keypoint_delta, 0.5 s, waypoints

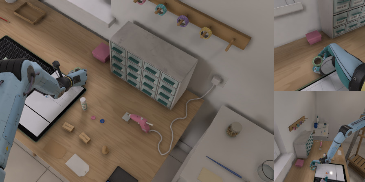R -243 1160 790, -19 68 71, 97 0 26, 26, tips 16 16 125, 15 72 126, 6 44 74, -10 40 66, -22 39 60. Camera 1173, 5 86 51, 100 -6 0

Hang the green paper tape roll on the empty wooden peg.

R499482498518500505486500496t499507499i500494499m500500494r500500495l502500495
